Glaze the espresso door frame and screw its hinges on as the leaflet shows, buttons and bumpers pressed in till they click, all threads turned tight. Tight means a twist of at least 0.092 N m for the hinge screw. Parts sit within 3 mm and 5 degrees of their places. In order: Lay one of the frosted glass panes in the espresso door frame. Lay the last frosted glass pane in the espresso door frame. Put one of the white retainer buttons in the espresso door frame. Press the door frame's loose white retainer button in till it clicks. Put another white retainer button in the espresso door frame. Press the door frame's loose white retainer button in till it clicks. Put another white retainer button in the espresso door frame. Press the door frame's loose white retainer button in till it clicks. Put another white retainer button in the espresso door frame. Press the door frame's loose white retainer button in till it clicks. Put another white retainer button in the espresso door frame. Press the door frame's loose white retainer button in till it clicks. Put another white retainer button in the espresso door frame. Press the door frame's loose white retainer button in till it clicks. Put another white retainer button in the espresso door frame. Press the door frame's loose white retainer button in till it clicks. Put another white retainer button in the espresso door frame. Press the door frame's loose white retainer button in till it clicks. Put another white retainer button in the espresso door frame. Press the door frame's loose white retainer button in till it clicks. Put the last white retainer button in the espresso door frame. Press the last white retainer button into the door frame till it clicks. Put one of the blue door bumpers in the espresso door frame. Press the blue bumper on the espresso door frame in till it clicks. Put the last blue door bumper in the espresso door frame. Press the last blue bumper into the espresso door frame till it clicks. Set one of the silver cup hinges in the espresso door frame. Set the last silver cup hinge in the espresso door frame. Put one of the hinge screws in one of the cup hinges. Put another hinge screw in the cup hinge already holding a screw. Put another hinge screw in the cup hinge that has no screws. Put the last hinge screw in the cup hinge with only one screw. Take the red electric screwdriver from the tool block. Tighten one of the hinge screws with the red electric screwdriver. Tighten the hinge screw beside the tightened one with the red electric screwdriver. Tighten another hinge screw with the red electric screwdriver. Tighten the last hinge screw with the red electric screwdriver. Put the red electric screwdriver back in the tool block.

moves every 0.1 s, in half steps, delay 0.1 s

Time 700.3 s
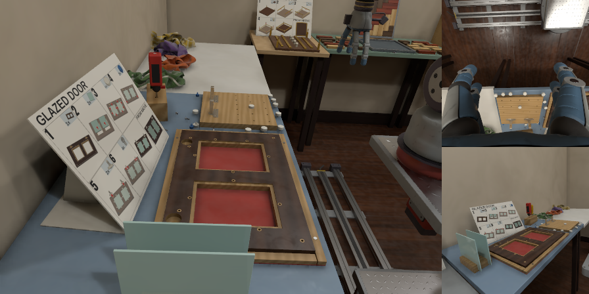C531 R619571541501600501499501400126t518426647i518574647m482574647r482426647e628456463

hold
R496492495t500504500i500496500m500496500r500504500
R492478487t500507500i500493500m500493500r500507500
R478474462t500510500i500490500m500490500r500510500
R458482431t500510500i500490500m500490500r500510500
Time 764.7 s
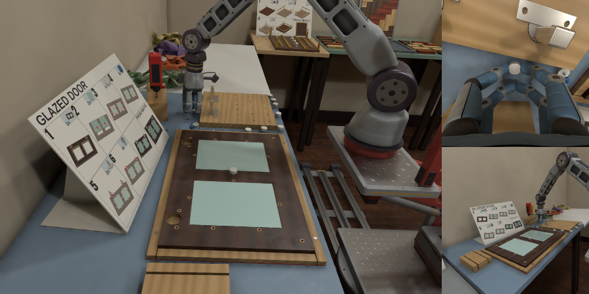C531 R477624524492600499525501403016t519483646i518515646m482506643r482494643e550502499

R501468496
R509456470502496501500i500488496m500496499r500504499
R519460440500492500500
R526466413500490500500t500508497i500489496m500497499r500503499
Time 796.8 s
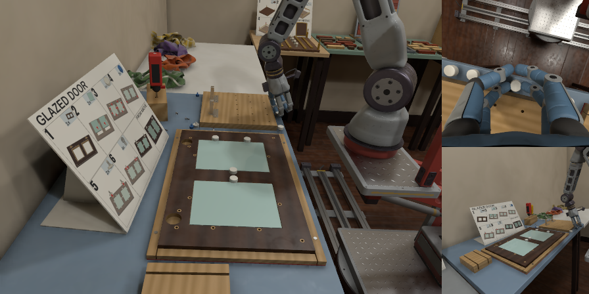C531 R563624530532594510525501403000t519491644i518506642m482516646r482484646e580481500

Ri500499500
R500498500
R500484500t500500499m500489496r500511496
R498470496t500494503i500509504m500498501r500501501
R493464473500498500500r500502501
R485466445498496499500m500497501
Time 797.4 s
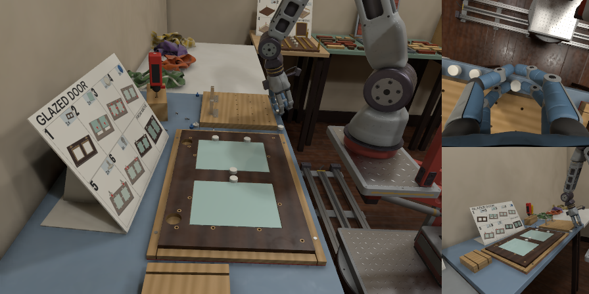C531 R563621529532594510525501403000t519490644i518507643m482516646r482484646e582480498

R478472420498494499500
R475478408m500496499r500504499
R473482400500496500500m500495498
R472484399499494502500r500505499
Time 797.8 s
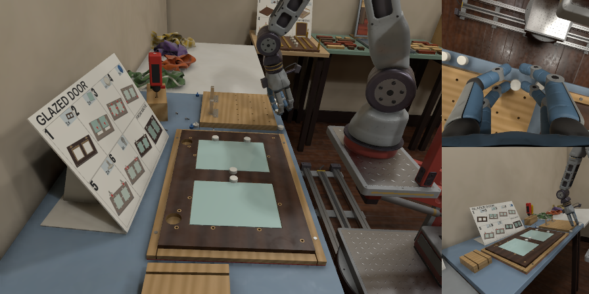C531 R558615515532594511529501404013t519486647i518514646m482517648r482483647e585476488

R472488399497494500500m500495498
R472490399497494500500m500495498r500506499
R472490399497494500500r500506498
R472490399m500494498r500507498
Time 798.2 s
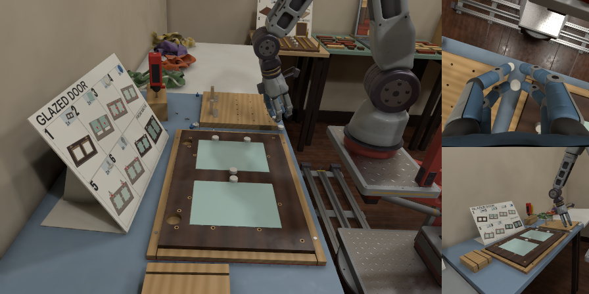C531 R552612494531594512533501406013t519486647i518515646m482516647r482483648e585475478

R472492399498496499500
R470494397498494499500r500507497
R470496397499494502500m500493498r500508497
R470500400499496502500
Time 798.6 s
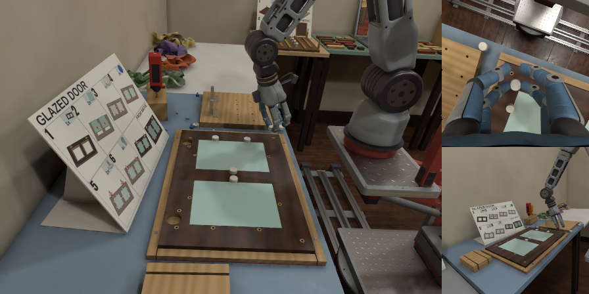C531 R546610473531594513537501407013t519486647i518515646m482516647r482484648e584476469

R474504405497496500500m500492497r500508497
R476510417497496500500
R485516445
R491520474498498499500m500491497r500509497
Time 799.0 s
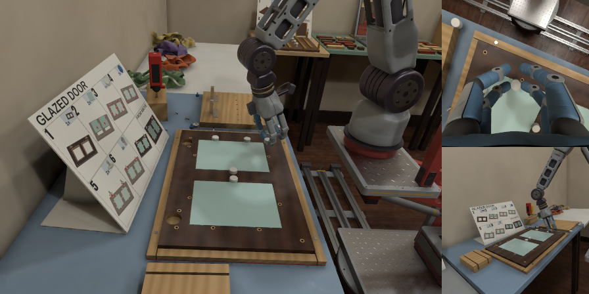C531 R541610453530594514540500408013t519486647i518515646m482516647r482484647e580478460

R497514493
Rr500509496
hold
Rm500490496
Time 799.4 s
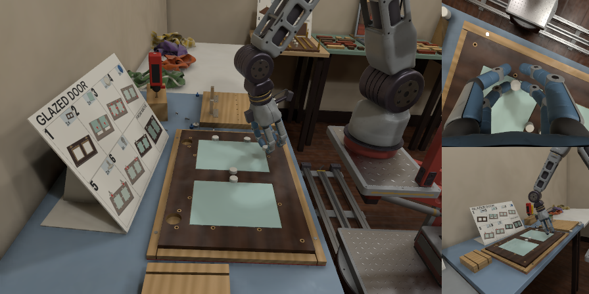C531 R540613450531594513541500409013t519486647i518515646m482516647r482484647e576480458

Rr500510496
hold
R507506505m500490496
R516514509m500489496
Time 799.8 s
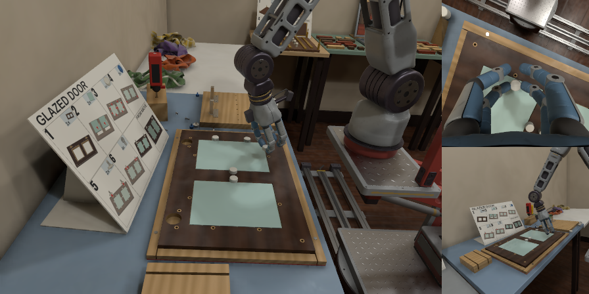C531 R540613450531594513541500409013t519486647i518515646m482516647r482484647e577480458

R517520510
R510520507r500511496
R505518503
R502512501m500488496
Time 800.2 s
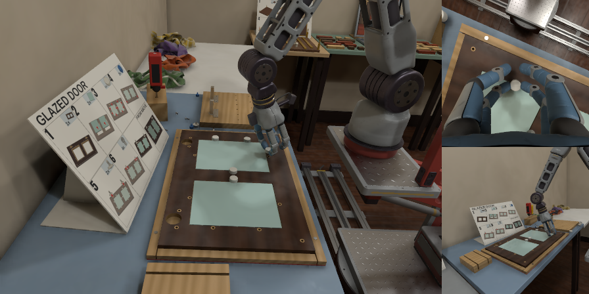C531 R542617452531594513541500409013t519486647i518515646m482516647r482484647e575480458

R500508500r500512496
R498506499
R500506500
R500506500m500487495r500512496
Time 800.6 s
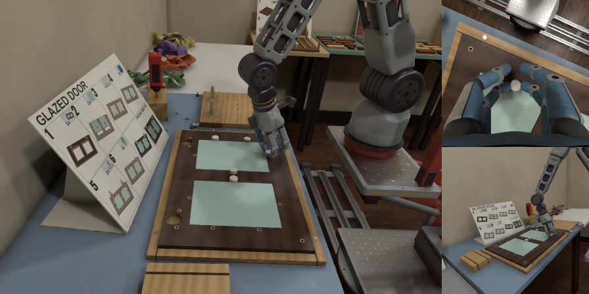C531 R543619452531594513541500409013t519486647i518515646m482516647r482484647e574481458

R500504500
Rr500513496
Rm500486495
hold
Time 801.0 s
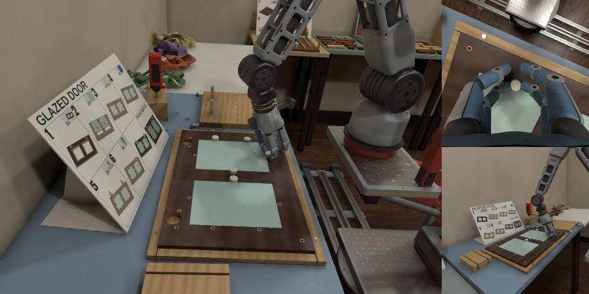C531 R543619452531594513541500409013t519486647i518515646m482516647r482484647e573482457

hold
hold
Rt500497500i500503500m500489495r500510496
Rt500493500i500507500m500493496r500506496
Rt500493500i500507500m500495496r500504496
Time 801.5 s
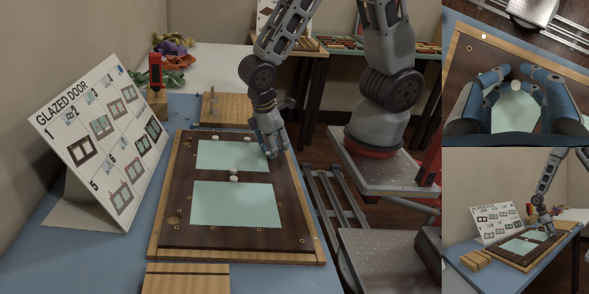C531 R543619452531594513541500409016t519484647i518516646m482516647r482484647e573482457

Rm500496496r500503496
Rm500497497r500502497
Rm500497498r500501498
Rm500498499r500500499
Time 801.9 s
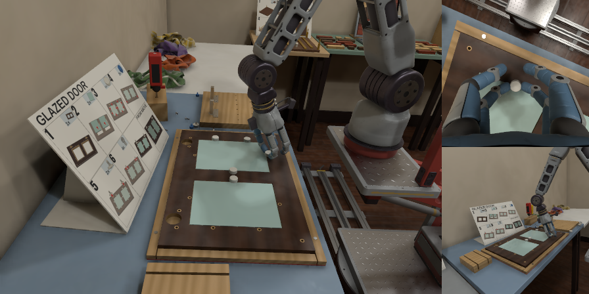C531 R543619452531594513541500409027t519478647i518522647m482517644r482483644e573482457

Rm500499500r500499500
Rm500501501r500499501
Rr500499501
Rm500502501r500498502
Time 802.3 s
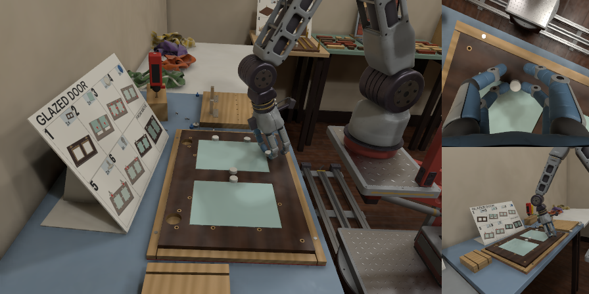C531 R543619452531594513541500409028t519478647i518522647m482517645r482481645e573482457

Rm500503502r500497502
Rm500504501
Rm500503501
hold
R500496500
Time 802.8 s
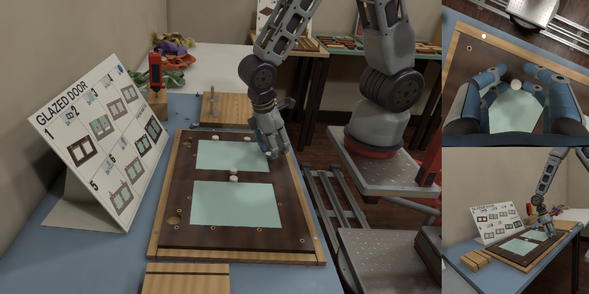C531 R542619452530594513541500409028t519478647i518522647m482521646r482479647e573482457

R500488500
R499482502
R498482506
R496488512
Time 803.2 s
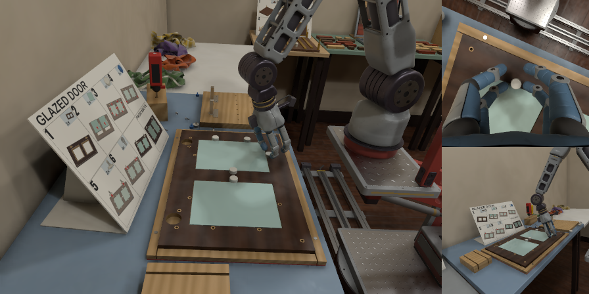C531 R542617452530594513541500409028t519478647i518522647m482521646r482479647e575481458

R492496521
R490502525
R493508517
R497514508
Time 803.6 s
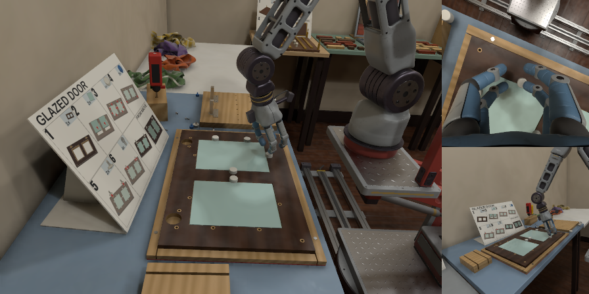C531 R541616456531594513541500409028t519478647i518522647m482521646r482479647e575480460

R499518502
R499516502
hold
R499512502m500501502
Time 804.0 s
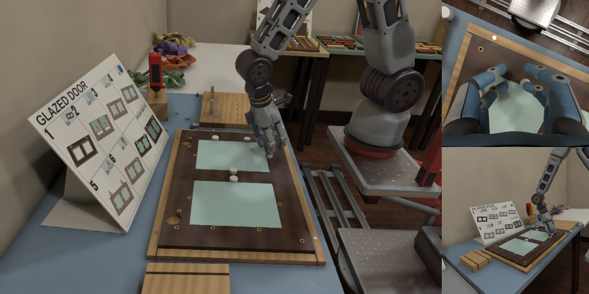C531 R541618456531594513541499409028t519478647i518522647m482522645r482479647e574481460

hold
Rm500501503
R500504503
R501486506504504501500m500501504
R511474525504510498500t500498500i500502500m500502503r500498500
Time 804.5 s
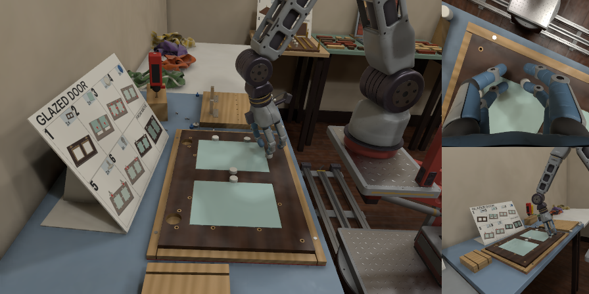C531 R541618457530595512541498409028t519478647i518522647m482522646r482479647e574481461

R527470561503522495500m500501500
R537478593503532492500m500500499
R543486605504538491500m500500498
R544492607504538491500m500500499
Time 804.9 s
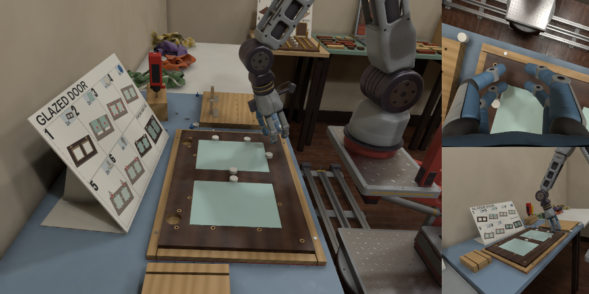C531 R546613468534593509528499404031t519477647i518524647m482524648r482477647e579478467

R545496609503538490500
R545500606503536490500
R542508599503534490500
R533516580501528491500
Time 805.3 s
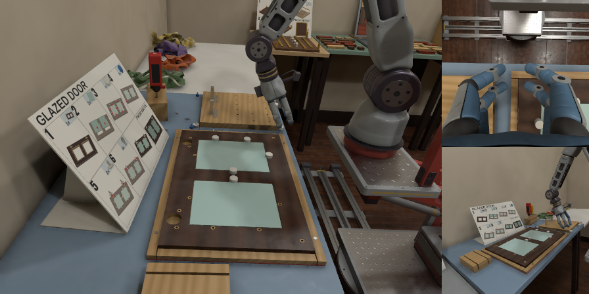C531 R555612489542591500501499400031t519476647i518524647m482524647r482477647e581477480

R520524548501518496500
R508522520501508498500
hold
R499504502
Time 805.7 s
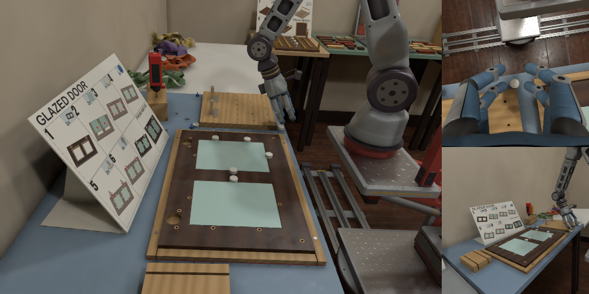C531 R560615501545589493486499401031t519476647i518524647m482524647r482477647e579479488

R500500500
hold
R500508500
R500522500501498498500
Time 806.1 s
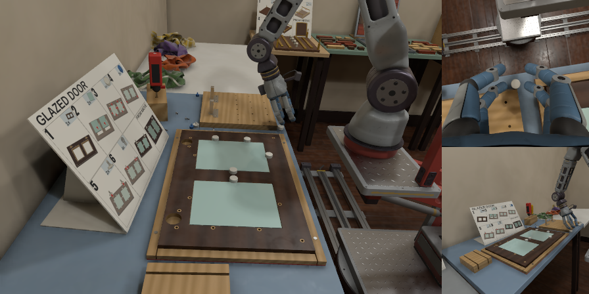C531 R560616501545589494486500401031t519476647i518524647m482524647r482477647e578480488

R500534500
R500536500
R500526500
hold
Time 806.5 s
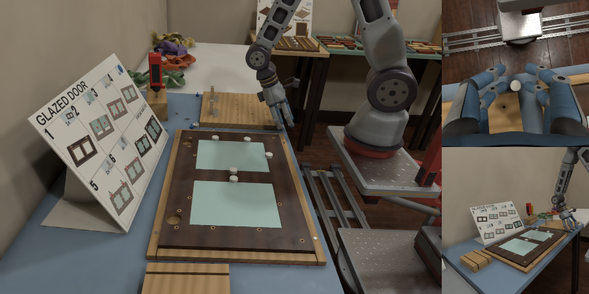C531 R560623501546589494487500401031t519476647i518524647m482524647r482477647e573483490

R500504500
Rt500502500i500499500m500498500r500502500
R500500500t500505500i500495500m500495500r500505500
Rt500505500r500506500
